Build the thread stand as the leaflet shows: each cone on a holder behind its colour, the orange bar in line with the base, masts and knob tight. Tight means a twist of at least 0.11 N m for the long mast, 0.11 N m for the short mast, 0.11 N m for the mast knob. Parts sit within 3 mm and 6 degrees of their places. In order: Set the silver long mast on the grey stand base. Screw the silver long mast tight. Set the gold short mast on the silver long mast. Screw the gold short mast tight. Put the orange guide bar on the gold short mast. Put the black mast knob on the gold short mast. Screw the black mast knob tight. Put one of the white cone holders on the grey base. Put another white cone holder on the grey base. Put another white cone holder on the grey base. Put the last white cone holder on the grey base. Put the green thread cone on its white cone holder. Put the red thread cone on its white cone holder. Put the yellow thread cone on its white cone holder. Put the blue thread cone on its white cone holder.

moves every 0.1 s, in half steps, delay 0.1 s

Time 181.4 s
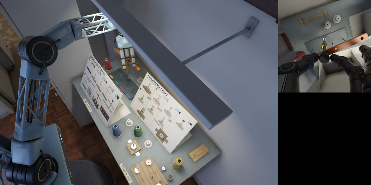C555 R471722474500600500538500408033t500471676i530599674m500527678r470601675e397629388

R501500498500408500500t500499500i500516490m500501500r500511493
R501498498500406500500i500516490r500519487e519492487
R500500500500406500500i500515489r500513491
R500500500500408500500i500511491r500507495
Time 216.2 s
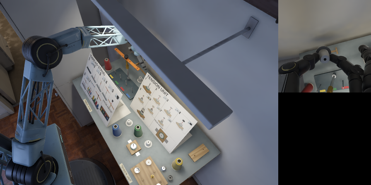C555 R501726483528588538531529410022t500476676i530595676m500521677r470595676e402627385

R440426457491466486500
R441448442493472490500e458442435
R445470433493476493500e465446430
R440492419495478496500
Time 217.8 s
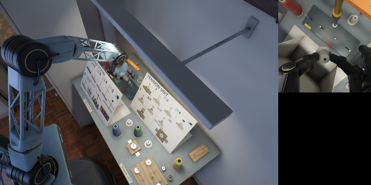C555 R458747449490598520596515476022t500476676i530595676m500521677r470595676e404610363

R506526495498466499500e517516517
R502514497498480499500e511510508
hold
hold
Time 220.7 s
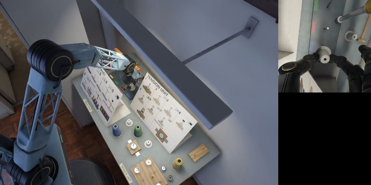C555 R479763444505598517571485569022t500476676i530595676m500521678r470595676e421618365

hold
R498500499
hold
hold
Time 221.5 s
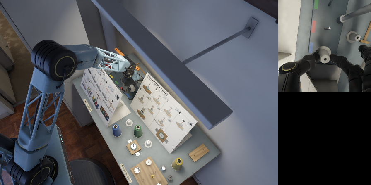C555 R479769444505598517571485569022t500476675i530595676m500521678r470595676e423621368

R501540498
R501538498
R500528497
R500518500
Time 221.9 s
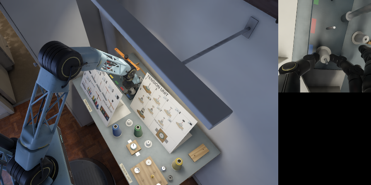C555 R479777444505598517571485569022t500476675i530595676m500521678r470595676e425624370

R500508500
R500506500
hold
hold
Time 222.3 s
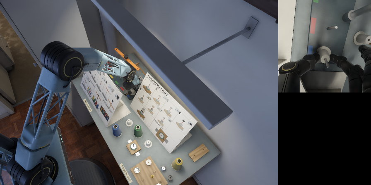C555 R479779444505598517571485569022t500476675i530595676m500521678r470595676e426625371

hold
Rt500506498m500491497
Rt500501500m500499500
Rt500499500m500501500
Rt500499500
Rt500499500m500500499
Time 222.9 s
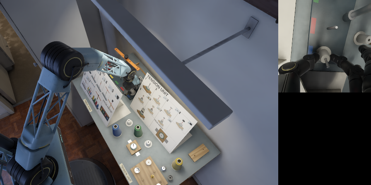C555 R479779444505598517571485569026t500475676i530595676m500523678r470595676e426625371

Rt500499500m500501500
Rt500495500i500502499m500505500r500502499
Rt500493500i500515492m500507500r500515492
Rt500495500i500517491m500505500r500517491
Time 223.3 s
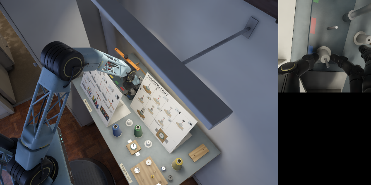C555 R479779444505598517571485569033t500471676i530598674m500527678r470598675e426625371

Ri500516490r500516490
Ri500515489r500516489
Ri500513490r500513490
Ri500509493r500510492
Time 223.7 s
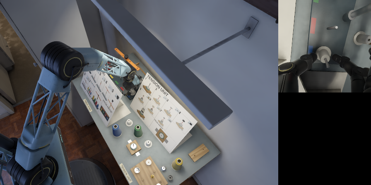C555 R479779444505598517571485569038t500468676i530619661m500529678r470621661e426625371

Ri500505496
Ri500503498r500504496
hold
hold
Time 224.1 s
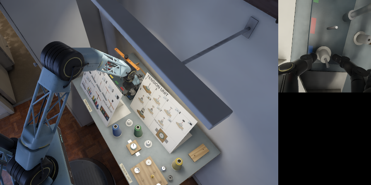C555 R479779444505598517571485569038t500468676i530625657m500529678r470622659e426625371

R497490500500502500500r500504496
R494482501500506503500
R489480505502510504500
R487482508504514505500
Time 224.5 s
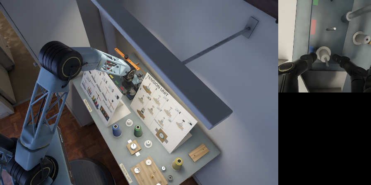C555 R478776444504598517574485566038t500468676i530625657m500529678r470622660e425624370

R480478510503520507500
R473472513505526511500
R465464517507536515500
R463458517506544519500e470480493
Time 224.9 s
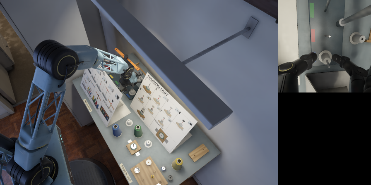C555 R472770447501598520586489550038t500468676i530625657m500529678r470622660e421621369

R458450517504550522500
R457448515502552524500
R462448512502552524500
R470452508502550521500
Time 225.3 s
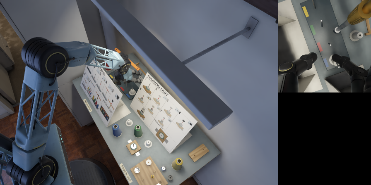C555 R465761450494597523598502519038t500468676i530625657m500529678r470622660e415617367

R475458507501544518500
R482462501499538514500
R487462498500536510500
R489458495501536508500
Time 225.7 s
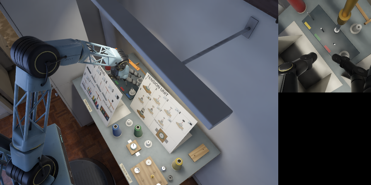C555 R460752451490596526598514487038t500468676i530625657m500529678r470622660e410613364

R494448491504540505500
R502436487507544500500
R516422485511546491500
R530416482514544481500
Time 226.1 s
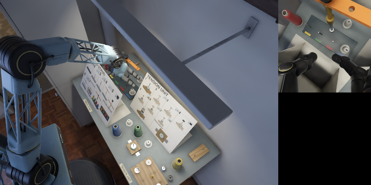C555 R459740449497595532589517458038t500468676i530625657m500529678r470622660e402607358

R542418493515532476500
R550426509513518475500
R561432532508506476500
R566438548502496477500t500499500m500501500
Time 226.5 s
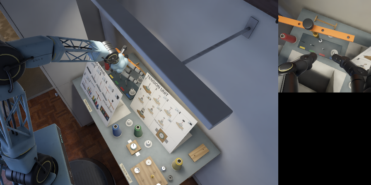C555 R471722450521589541581507442038t500468676i530625657m500529678r470622660e391600348

R566446555496490482500
R562462555491490489500
R554482552487494498500
R548504550485496504500
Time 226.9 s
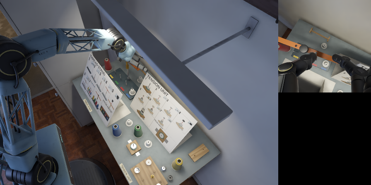C555 R484713462526589536585497447039t500468676i530625657m500530678r470622660e394605358

R546528546483498513500
R544548542481502519500
R537568537479502522500
R528584533476502522500e587588571
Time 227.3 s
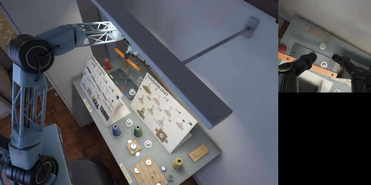C555 R493723470514596523585500447040t500467676i530625657m500530678r470622660e406620375

R520596527472500522500e599592554
R511606518470498518500e598596546
R499612514471494513500e581598544
R492610511471494509500e554598549
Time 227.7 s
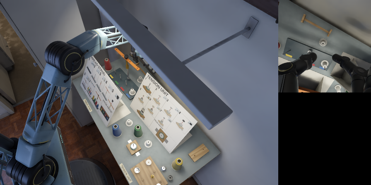C555 R495742474502600504585500448040t500467676i530625657m500530678r470622660e421635384

R493600507474492506500
R492588504480492503500
R495572504484494501500
R497552500489496502500
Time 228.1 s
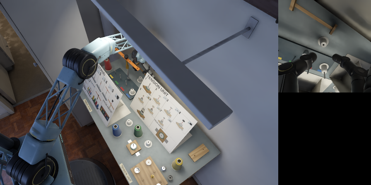C555 R493762475499599487588495453040t500467676i530625657m500530678r470622660e430654395

R498536503492496501500
R499516502
hold
hold
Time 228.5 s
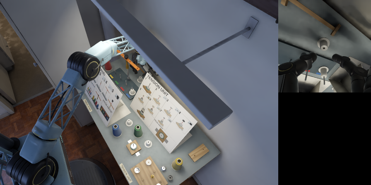C555 R493768475498598482589493455040t500467676i530625657m500530678r470622660e431663399

R501500498
R500506500
R498520499497498500500
R498536499493496500500
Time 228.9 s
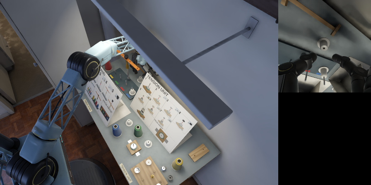C555 R493769475498598482589493455040t500467676i530625657m500530678r470622660e431663399

R500554500488496499500
R500556500488496499500t500501500m500499500
R501544498493496500500
R503528500496498499500t500502500m500498500r500503497
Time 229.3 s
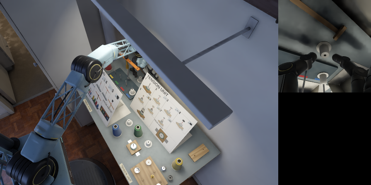C555 R493780475499597474591489459039t500468676i530625657m500530678r470622660e431675403

R502516501498498499500t500503499i500499501m500495499r500502498
R500512500t500501500i500500499m500499500r500503497
Rt500501500
Rr500503497
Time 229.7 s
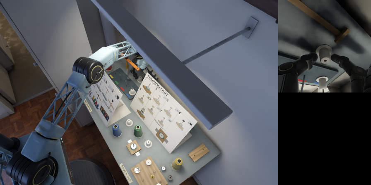C555 R493783475500596473591489460035t500469676i530622660m500528678r470621661e432677404

Ri500503497
Rt500502500m500498500r500504496
Rt500506500m500494500
Rt500509500m500491500
Rt500505500m500495500
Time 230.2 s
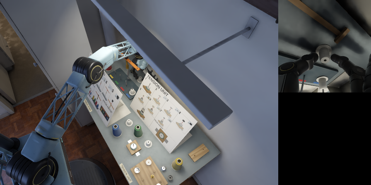C555 R493783475500596473591489460029t500473676i530620661m500525678r470620661e431677404

Rt500501500m500499500
R500500500t500503499i500503497m500494498r500504496
Rt500507497i500500499m500487495r500501499
Rt500511496i500496503m500481493r500496503
Rt500511496i500494505m500483494r500494505
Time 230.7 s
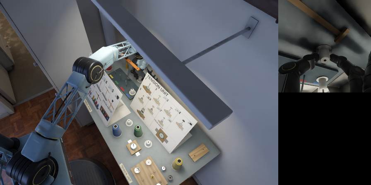C555 R493783475500596473591489460022t500476676i530616664m500521678r470617664e431677404

Rt500511496i500495504m500483494r500494505
Ri500496502r500496503
Ri500497502r500497502
hold
R500494500t500511496i500494503r500498501
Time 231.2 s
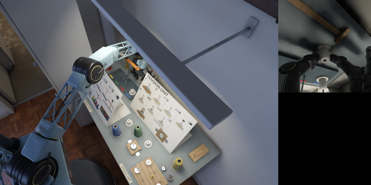C555 R493783475500596473591489460022t500476675i530609669m500521678r470610669e431677404

R499480502i500496503r500498501
R494464505i500496502r500497502
R486454512502502501500i500496502r500496503
R476448522503502502500i500501499r500496502
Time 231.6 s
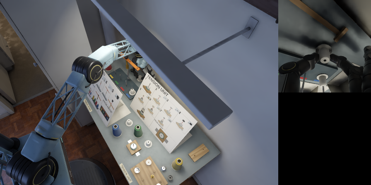C555 R492778476500596473591489460022t500476675i530605672m500521678r470607671e430674404

R467442538506500502500r500499500
R458436551510498503500
R455438559513498502500r500498501
R454442563516496502500r500495502
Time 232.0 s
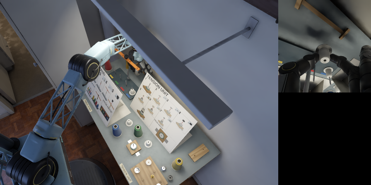C555 R486767484499598478591492459022t500476675i530602674m500521678r470604672e428671404

R447442570522490501500
R439440574527484497500r500496502
R433440572533476492500r500495502
R433442568538468485500
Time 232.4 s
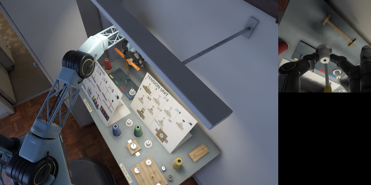C555 R473753501501600495594498466022t500476675i530603674m500521678r470599674e419659402

R436450555539462481500
R442460542537458480500
R448474527532456476500
R456482513528454476500
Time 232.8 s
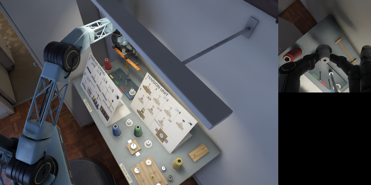C555 R462745512510598519599492489022t500476675i530603674m500521678r470595676e411644396

R460488501522452474500
R469494492514450473500
R472500487509448474500
R477502488502448474500
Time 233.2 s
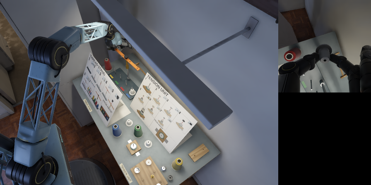C555 R453742513517590541592471525022t500476675i530603674m500521678r470595676e407629386

R481504489496450472500
R484508491490450470500
R485512489483452468500
R488512489480454466500
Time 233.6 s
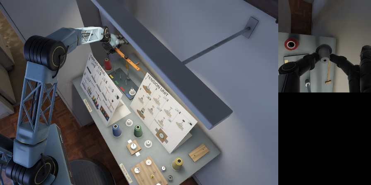C555 R449743511520588544568455558022t500476675i530603674m500521678r470595676e406627384

R485516489475456462500
R487520488471460462500
R487524488468462462500
R491526481465462463500
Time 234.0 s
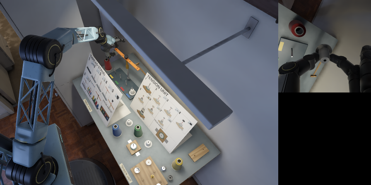C555 R446746509529588537537454581022t500476675i530603674m500521678r470595676e401628386

R493528473464464464500
R493526465467466471500
R496520465474474481500
R502514470483484490500
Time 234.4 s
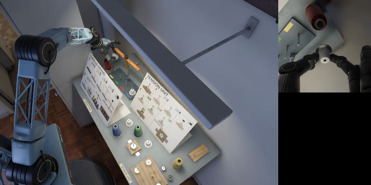C555 R445752504542587525503471596022t500476675i530603674m500521678r470595676e393631390

R502506484491492496500
R499502494
R498500499
hold
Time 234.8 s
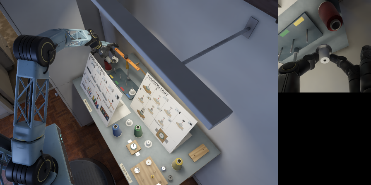C555 R445754500544587522494479598022t500476675i530603674m500521678r470595676e393630390

R502500497497498498500
R509504491489492492500
R510508483481486489500
R508510471480482490500
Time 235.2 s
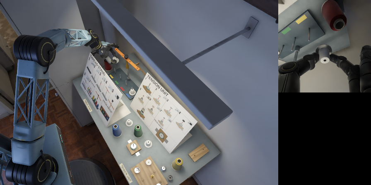C555 R446754498547586519489484598022t500476675i530603674m500521678r470595676e392631391

R508510461484482495500
R510508453489486502500
R515508449491488509500
R520508445495492516500
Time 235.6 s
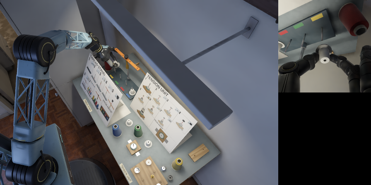C555 R448757489545588515476496597022t500476675i530603674m500521678r470595676e396628387

R524508446498494520500
R528506448500494524500
R527506453500496524500
R524504463501498523500
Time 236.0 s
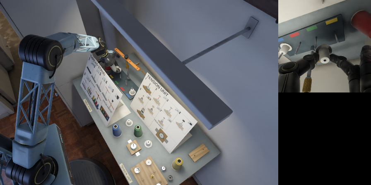C555 R453758479532593516473493596022t500476675i530603674m500521678r470595676e405624380

R517504473500500517500
R512506484500502510500
R506508492501504506500
hold
